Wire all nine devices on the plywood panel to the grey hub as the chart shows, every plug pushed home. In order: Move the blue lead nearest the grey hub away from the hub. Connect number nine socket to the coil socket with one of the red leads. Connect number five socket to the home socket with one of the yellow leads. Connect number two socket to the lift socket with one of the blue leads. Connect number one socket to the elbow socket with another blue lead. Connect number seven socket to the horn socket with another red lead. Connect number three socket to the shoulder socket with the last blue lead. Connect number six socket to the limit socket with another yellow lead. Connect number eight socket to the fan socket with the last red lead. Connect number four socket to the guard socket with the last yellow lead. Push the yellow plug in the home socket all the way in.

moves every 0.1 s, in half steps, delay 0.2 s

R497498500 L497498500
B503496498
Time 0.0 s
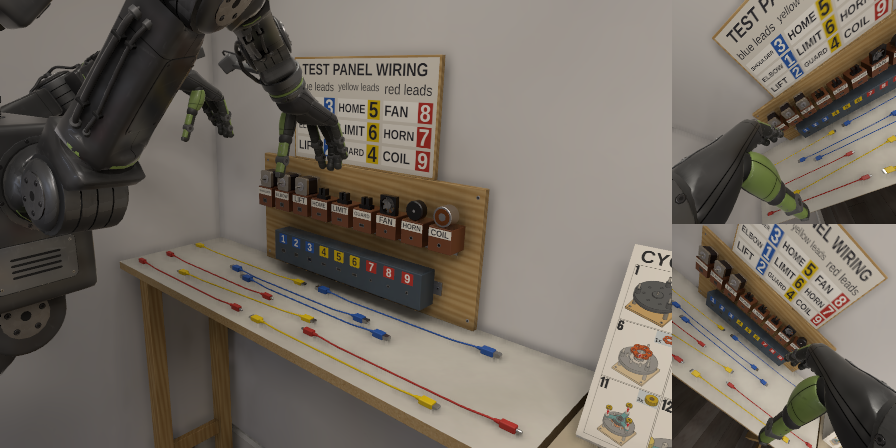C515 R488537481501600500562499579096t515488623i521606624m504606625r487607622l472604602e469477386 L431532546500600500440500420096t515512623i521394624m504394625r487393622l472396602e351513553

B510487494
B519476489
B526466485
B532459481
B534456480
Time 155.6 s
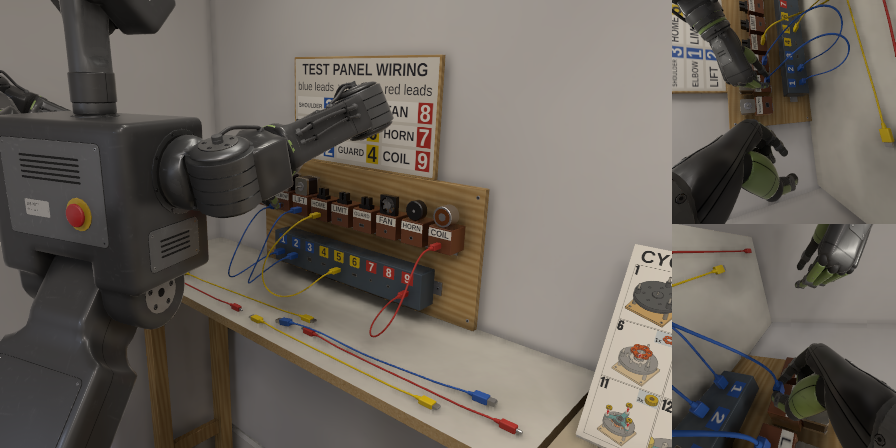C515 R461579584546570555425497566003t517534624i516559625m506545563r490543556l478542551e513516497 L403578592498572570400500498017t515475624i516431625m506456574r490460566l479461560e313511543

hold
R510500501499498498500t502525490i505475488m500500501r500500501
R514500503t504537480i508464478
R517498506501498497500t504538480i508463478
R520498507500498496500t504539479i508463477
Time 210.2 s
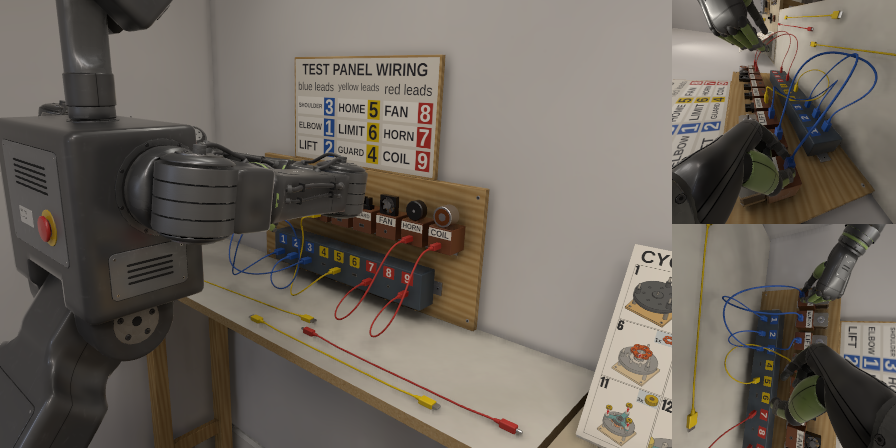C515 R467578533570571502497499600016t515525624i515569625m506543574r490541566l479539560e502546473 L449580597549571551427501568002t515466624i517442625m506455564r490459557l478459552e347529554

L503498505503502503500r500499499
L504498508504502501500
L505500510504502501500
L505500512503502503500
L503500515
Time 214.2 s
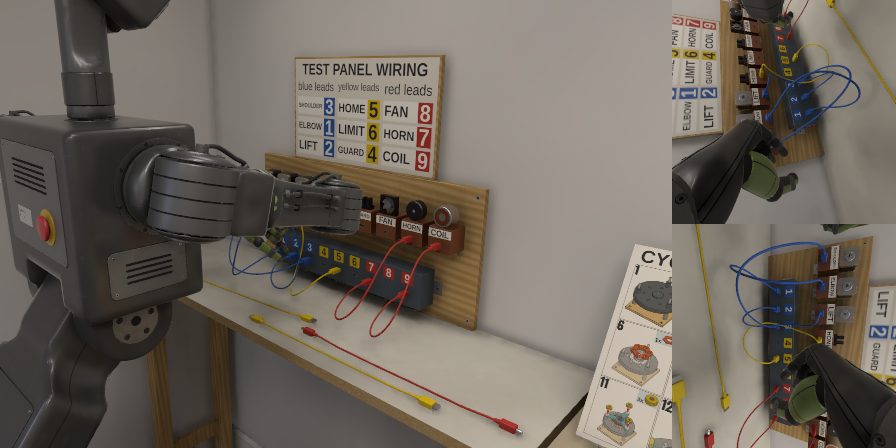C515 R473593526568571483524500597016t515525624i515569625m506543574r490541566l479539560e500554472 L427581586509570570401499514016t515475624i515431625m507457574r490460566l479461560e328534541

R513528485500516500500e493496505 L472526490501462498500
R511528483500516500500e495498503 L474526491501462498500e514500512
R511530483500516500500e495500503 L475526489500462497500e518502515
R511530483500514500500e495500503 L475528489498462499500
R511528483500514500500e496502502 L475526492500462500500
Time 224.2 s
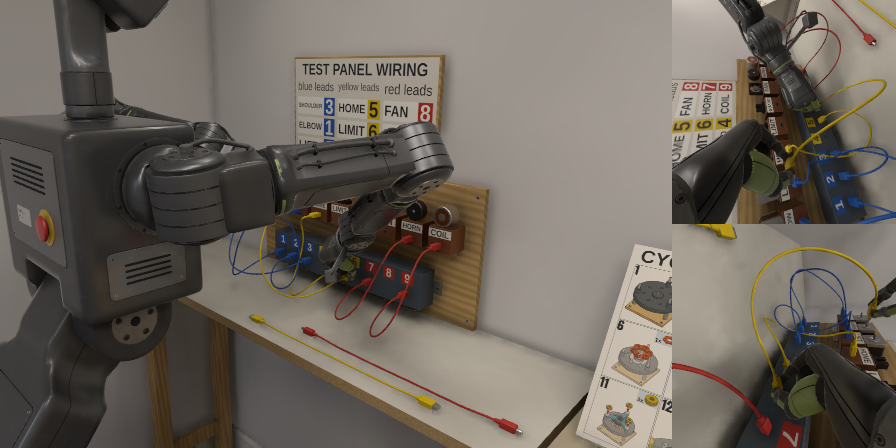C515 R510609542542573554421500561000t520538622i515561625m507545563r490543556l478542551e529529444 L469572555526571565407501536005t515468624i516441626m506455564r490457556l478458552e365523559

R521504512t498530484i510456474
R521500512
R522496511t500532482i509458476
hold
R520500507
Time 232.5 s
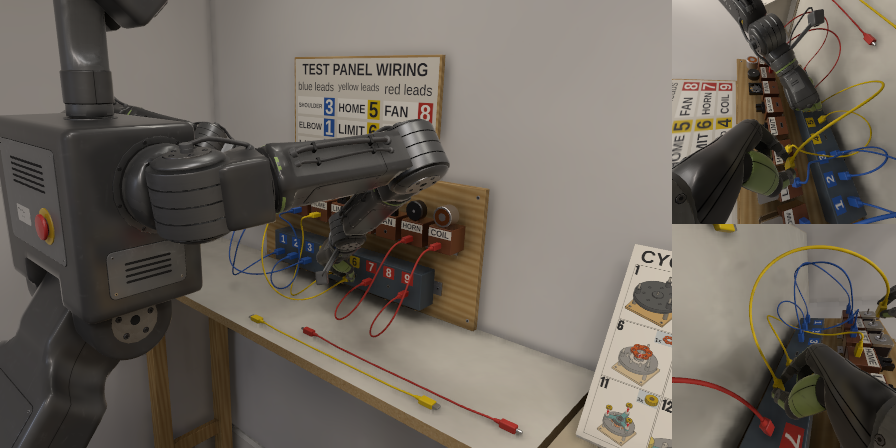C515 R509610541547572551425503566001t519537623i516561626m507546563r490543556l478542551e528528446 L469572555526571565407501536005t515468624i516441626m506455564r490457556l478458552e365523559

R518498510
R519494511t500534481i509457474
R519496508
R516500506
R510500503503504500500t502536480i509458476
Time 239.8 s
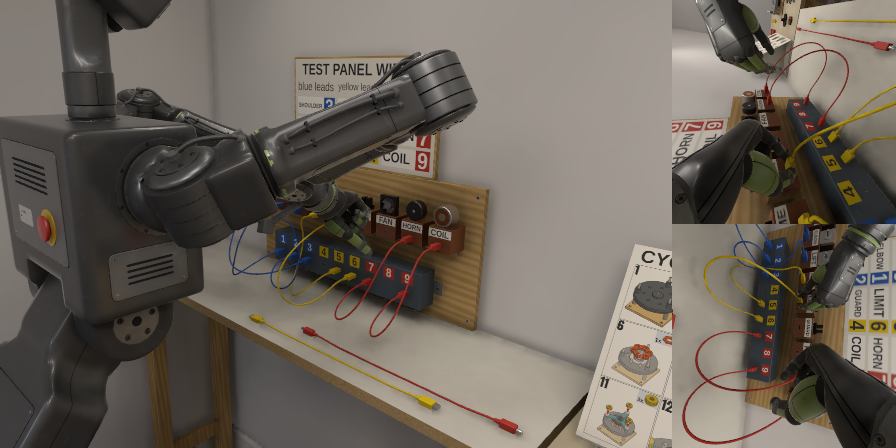C515 R516578498570571502497500600016t515525625i515569625m506543574r490540566l479539560e531505426 L498579549550572549427504568004t516467624i516441625m506455563r490457556l478458551e389521559

hold
L502500504502506504500t501474489i504526488m500500501r500500501l500500501
L504500511502508504500t504462480i507537478
L505498512503506503500t504462479i507538477
L507498514t504462479i507539476m500500499r499500499
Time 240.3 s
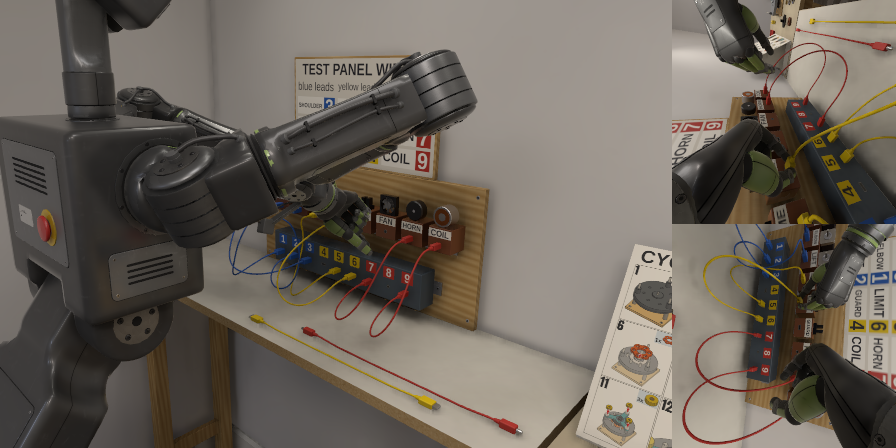C515 R515578498570571502497500600016t515525625i515569625m506543574r490540566l479539560e531505426 L498580550550572548428503569003t516466624i517441625m506455563r490457556l478458551e389519559

L509500518503500503500l500500499e510494498
L507500519503500503500t503463480e506500500
L506500521
L506502521503500500500
L506504515t502465481
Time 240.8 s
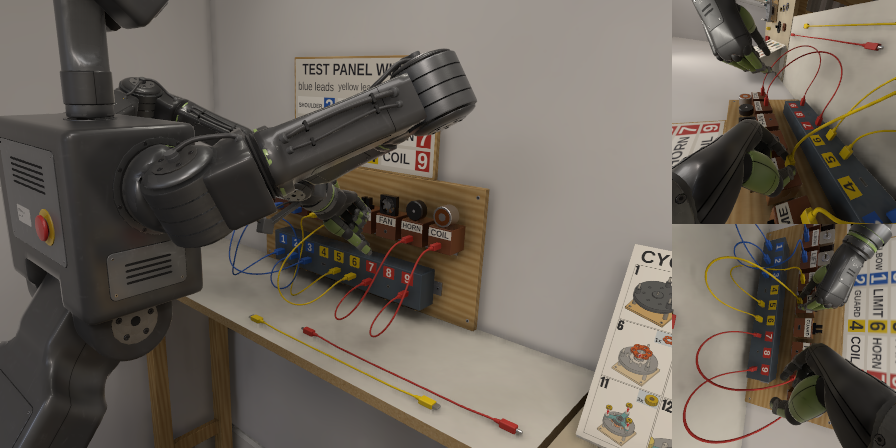C515 R515578497570571502497500600016t515525625i515569625m506543574r490540566l479539560e531505426 L499579551549573547430500572001t517464623i516440626m506455563r489457556l478458551e391516558

L510504513
L511502515
L510498516
Lt504464480i508541475
L507502514
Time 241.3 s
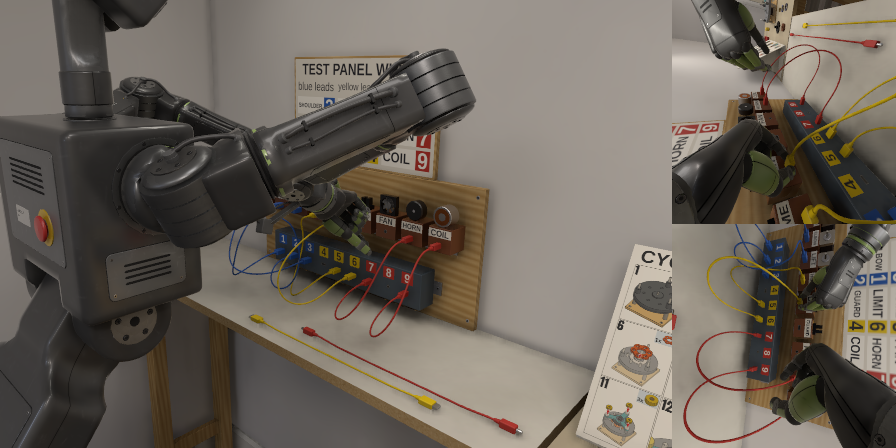C515 R515578497571571502497500600016t515525625i515569625m506543574r490540566l479539560e531505426 L500579552550573548431500572001t517464623i516440626m506455563r489457556l478458551e392516557

L503502505501498498500
L500500497500496497500
Le497500500
L501498498
hold
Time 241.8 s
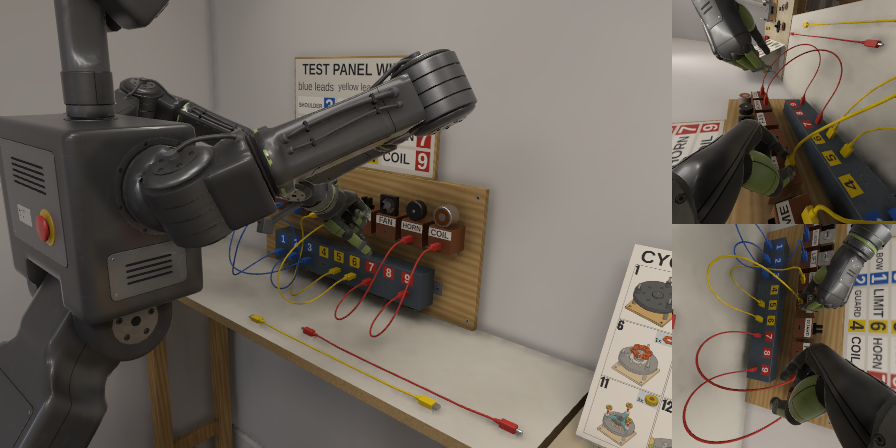C515 R516578498570571502497500600016t515525625i515569625m506543574r490540566l479539560e531505426 L499579551550572548430500572001t517464623i516440626m506455563r489457556l478458551e391516558

hold
hold
Lt503472487i506532484
Lt501490497i502512496
Lt500501500i500499500
Lt500503500i500497500
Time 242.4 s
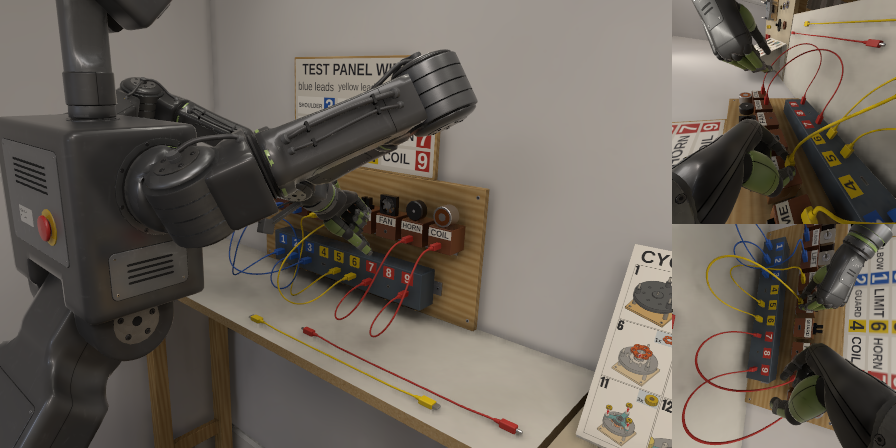C515 R516578498570571502497500600016t515525625i515569625m506543574r490540566l479539560e531505426 L499579551550572548430501571002t517464623i516441626m506455563r489457556l478458551e391516558

Lt500504500i499495500
Lt499508500i499492499m500501505r500502504l501502504
Lt499507501i499494500m500501504r500501504l500501503
Lt499504501m500501507r500502507l501502505
L494494495l501500503
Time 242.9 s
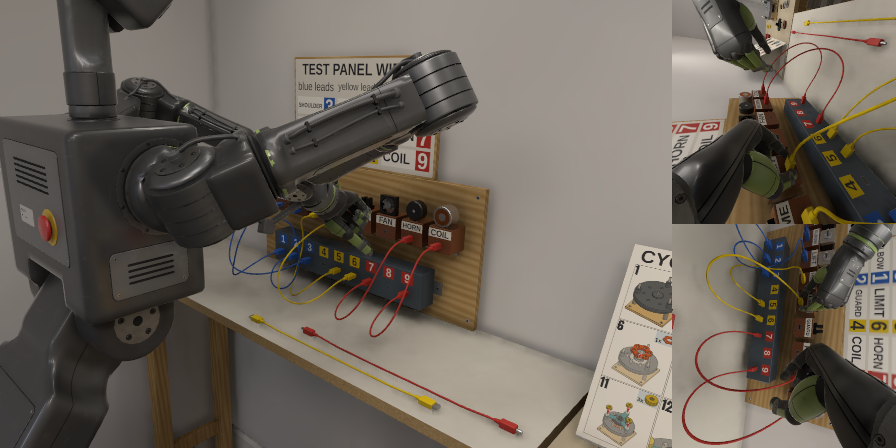C515 R516578498570571502497500600016t515525625i515569625m506543574r490540566l479539560e531505426 L500579552550572548430501571010t516471623i516435625m506456564r490458557l478459552e391516558

L483476483m500499504r500500504l500500503
R494504500500498500500 L468458473500498500500i500501500m500499503r500500502l500500502
R473522514500488500500 L454466477500486500500m500500502r500500502
R450544528500476500500 L448482490500474500500m500500502l501500501
R436554538501470498500e492538562 L451494503500466500500m500500502l501500501
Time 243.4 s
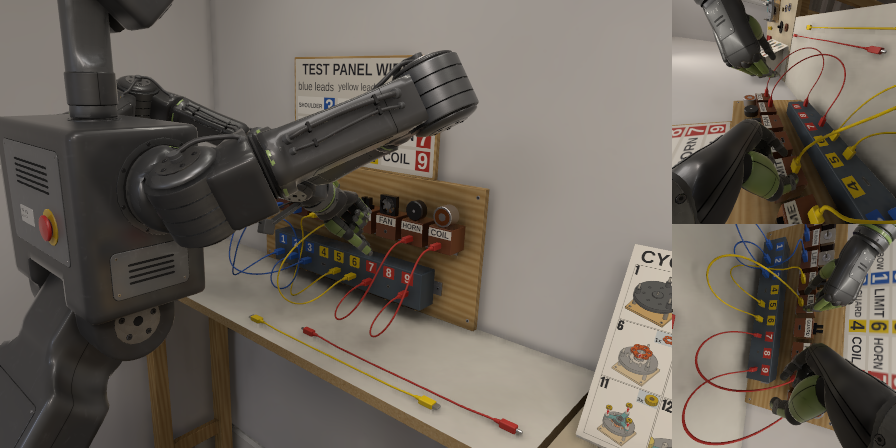C515 R515578498570571502497500600016t515525625i515569625m506543574r490540566l479539560e531505426 L496574548550572549429501571016t516475624i515431626m506456571r490459564l478460557e387514558

R434558541501468498500e488540563 L452498507500464500500m500500502r500500501
R433556543502468501500e489544556 L454498505501464498500l500500501
R434554541502466501500e486544551 L452498504501464498500
R440546533502464501500e487538537 L453498502500464500500
R448540527502464501500e495530522 L453500502500464500500
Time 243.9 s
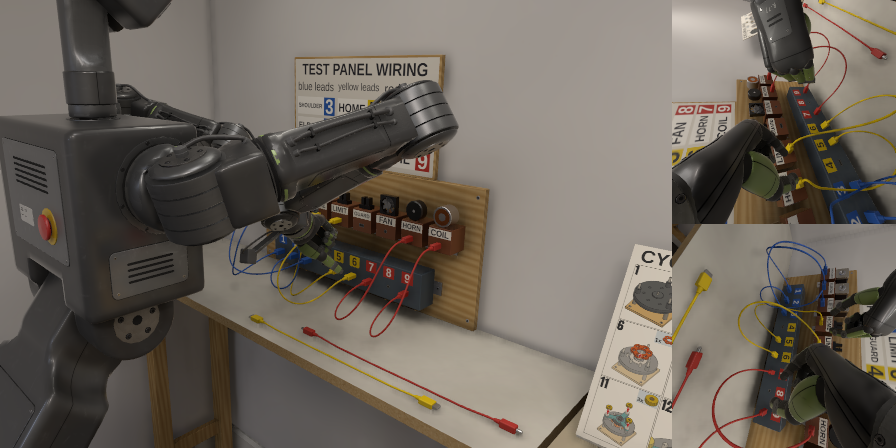C515 R499593509568571521470500595016t515525625i515569625m506543574r490540566l479539560e528516442 L482573549533572561412501547016t516475624i515431626m506456574r490460566l479461559e378520559

R466526518502466501500e503518503 L453502502500464500500
R483516511500468500500e517518480 L454502505502464501500
R504506519502472501500e524520465 L458506506503464500500
R523502532502478501500e516512472 L462508505503464500500
R544500547502482501500e508498481 L464512506502464501500
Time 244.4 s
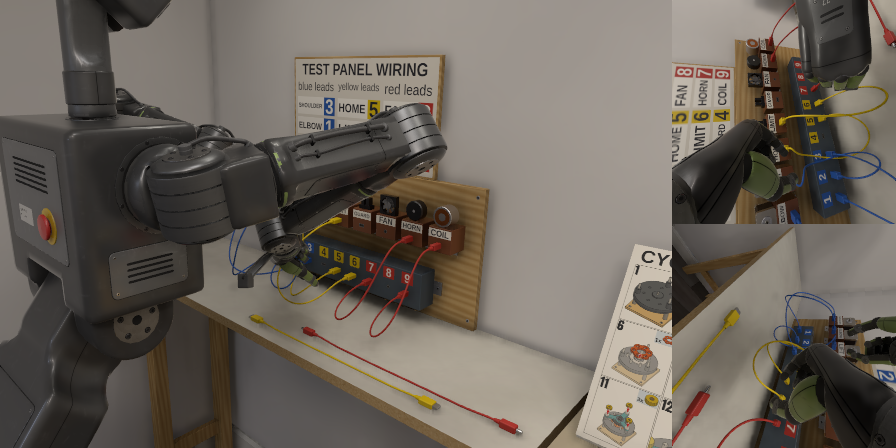C515 R487603518558570542441500581016t515525625i515569625m506543574r490540566l479539560e527523446 L468573551511572569401502514016t516475624i515431626m506456574r490460566l478460559e376522560

R557498559502486501500e505492488 L465514507499466502500
R559496560502490501500e500494500 L471512507500468500500
R553498555500494500500 L475514505502472501500
R539498538500496500500 L482510503502480501500
R519498518 L489504501500488500500
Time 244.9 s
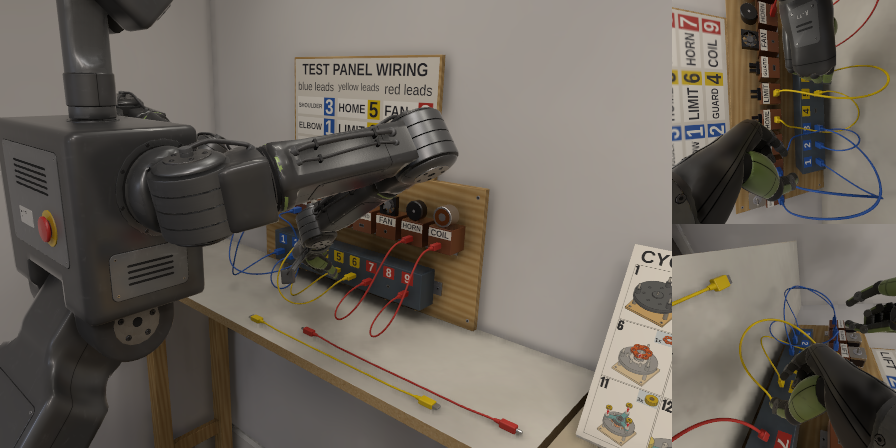C515 R498604532550570551429499570016t515525625i515569625m506543574r490540566l479539560e530524442 L457577554488572569402502481016t516475624i515431626m506456574r490460566l478460559e380524560

R506496505502498501500
hold
hold
hold
hold
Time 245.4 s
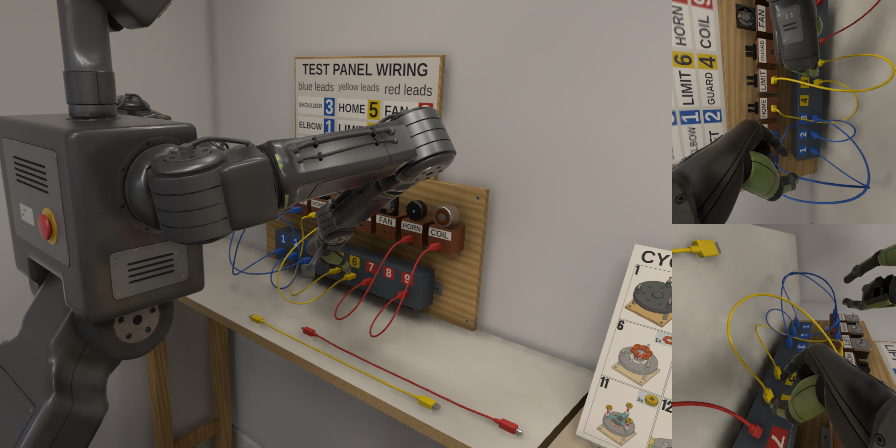C515 R504604538548571552427499569016t515525625i515569625m506543574r490540566l479539560e529524443 L454578554481571567404502471016t516475624i515431626m506456574r490460566l478460559e382525560

hold
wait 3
R508512506503502497500
R517524514505504494500
R520528517504506493500
R520524514504506493500
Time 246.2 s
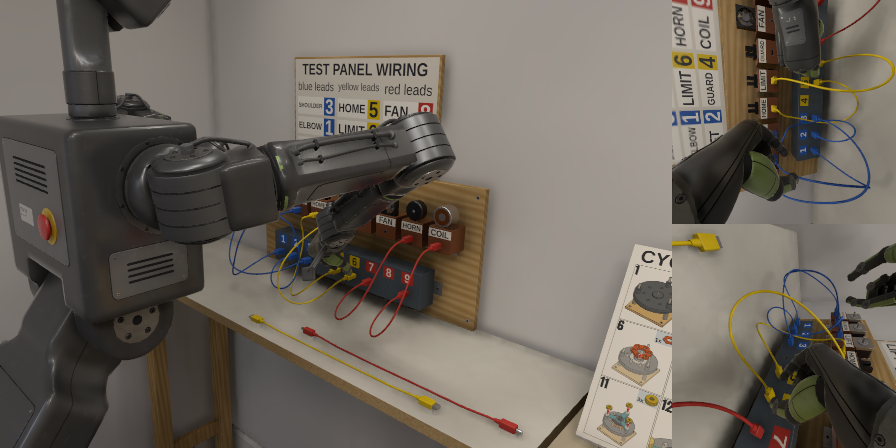C515 R505606539550569552428499569016t515525625i515569625m506543574r490540566l479539560e529525443 L454578554481571567404502471016t516475624i515431626m506456574r490460566l478460559e382525560

R512514508
hold
hold
hold
hold
hold
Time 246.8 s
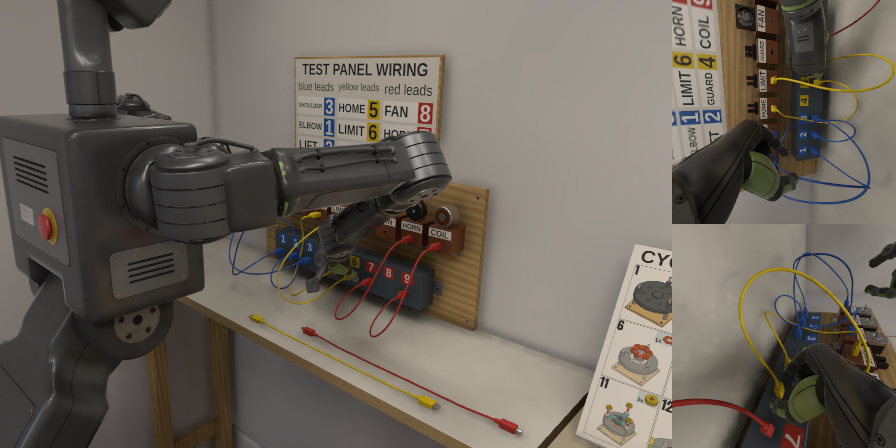C515 R509610542554566552430501572016t515525625i515569625m506543574r490540566l479539560e529532445 L454578554481571567404502471016t516475624i515431626m506456574r490460566l478460559e382525560

Rt500506500i500495500
hold
Rt500505500i500495500
Rt500505500i500495500
Rt500505500i500495500
Rt500500499i501494500
Rt500502499i500498499
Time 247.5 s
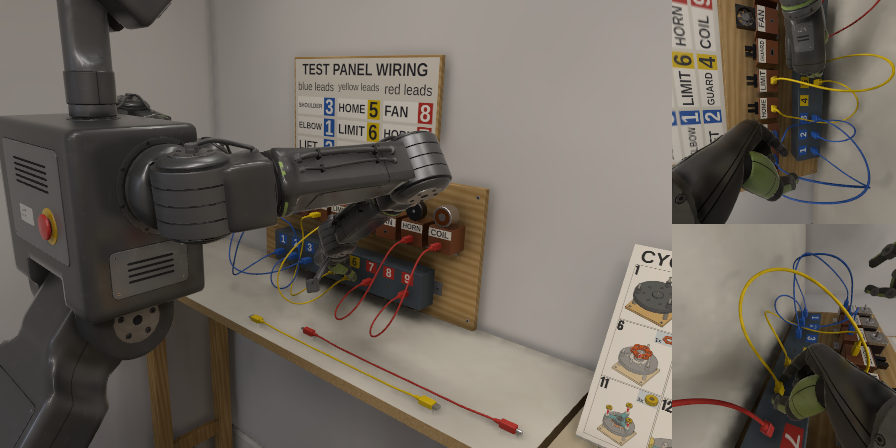C515 R509610542554566552430501572006t515531625i516563626m506543574r490540566l479539560e529532445 L454578554481571567404502471016t516475624i515431626m506456574r490460566l478460559e382525560

Rt500509497i501492497m500500499r500500499l500501499
Rt501516495i502487495m500500497r500500497l500500497
Rt502519494i503484494
Rm500500497r500500497l501500497
Rm500500497r500500497
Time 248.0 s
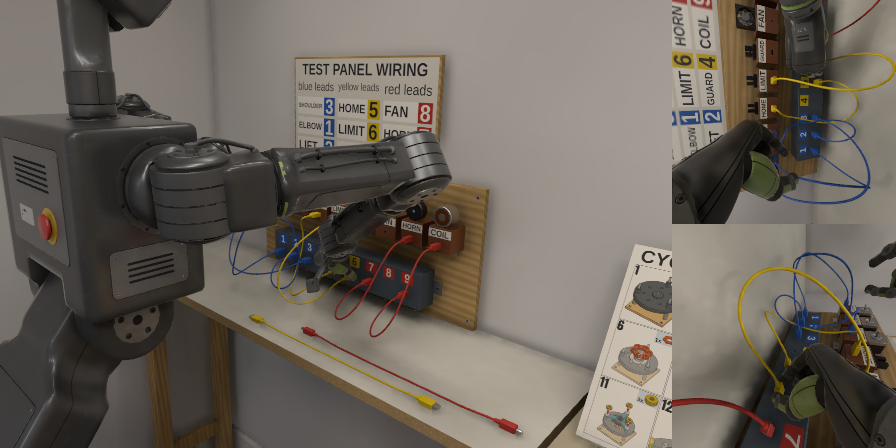C515 R509610542554566552430501572003t515533624i516559625m506544573r490540565l479539558e529532445 L454579554481571567404502471016t516475624i515431626m506456574r490460566l478460559e382525560

Rm500500497l501501498
Rm500500497r500500497l500500498
hold
Rm500500497r500501497l500500498
hold
R498496499497498503500t503527489i504474488m500500497l500501499
R500494497494494508500t505539479i507463478m500501498r500501499l500501499
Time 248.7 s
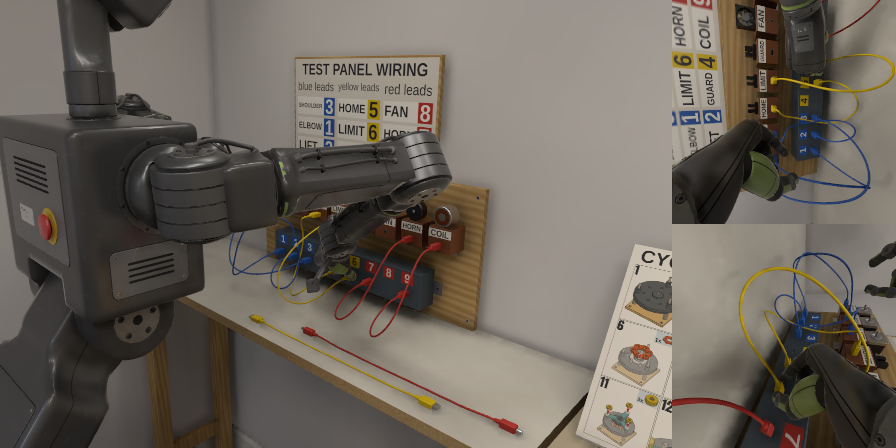C515 R509610542554566552430501572002t515534624i516559625m507544567r490540559l479539554e529532445 L455578554481571567404502471016t516475624i515431626m506456574r490460566l478460559e382525560

R503494497494492508500t506540478i508462477m500501498r500501499l500501499
R504496498496494502500r500501499l500501499
R507498501497496497500i508462477r500501499l500501499
R509498502497498497500m500500499
R512498505497498497500
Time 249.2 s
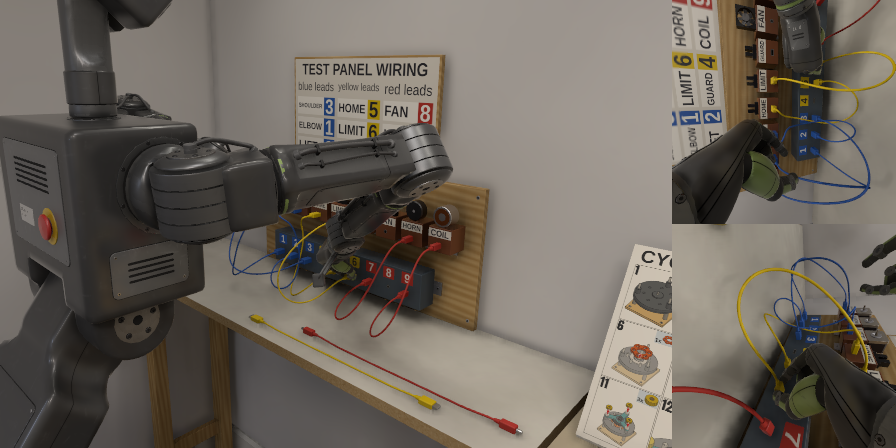C515 R509610541549570551427501568001t515535624i516559625m507545563r490542557l478541552e529529445 L455578554481571567404502471016t516475624i515431626m506456574r490460566l478460559e382525560

R515500504498498496500
R517500504
R519498503
R520500504t504538479
R518502510
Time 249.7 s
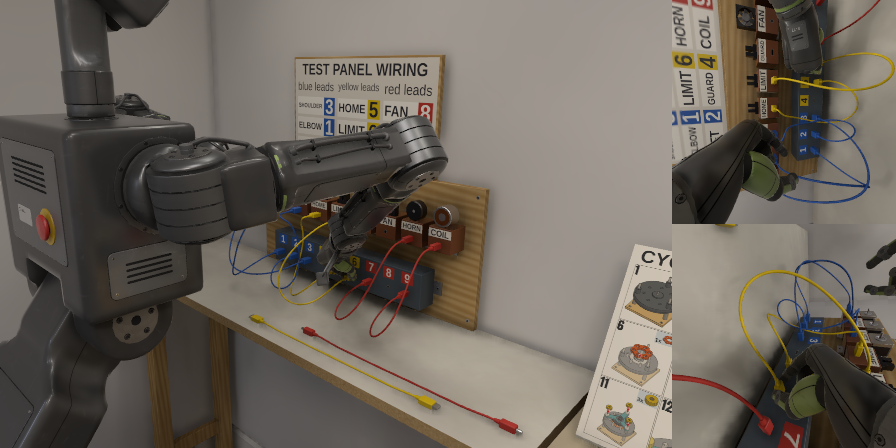C515 R510610542548571551425504566001t517536624i516560625m507545563r490543556l478542551e527527447 L454578554481571567404502471016t516475624i515431626m506456574r490460566l478460559e382525560

R517500511
R518496513t503538480i508460476
R519494511
R519498508t504538479i508461477
R513500506
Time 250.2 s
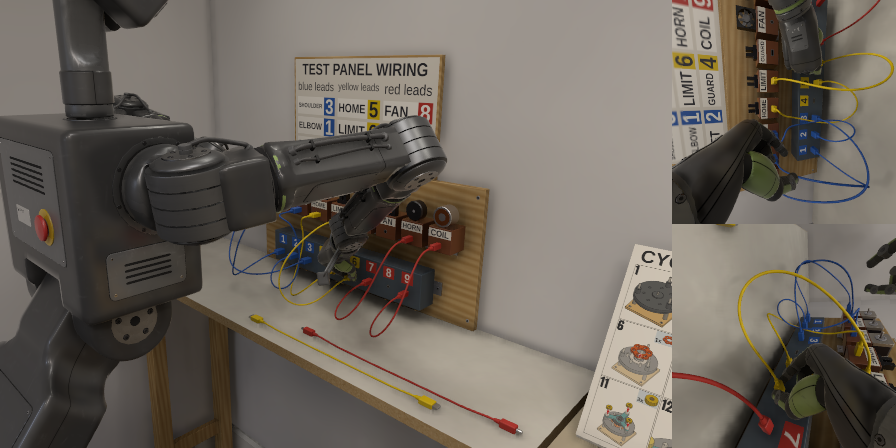C515 R510610542548571551425504566001t517536624i516560625m507545563r490543556l478542551e527527447 L454578554481571567404502471016t516475624i515431626m506456574r490460566l478460559e382525560

R504498501503504500500
R502498501503504500500
R502498501
hold
hold
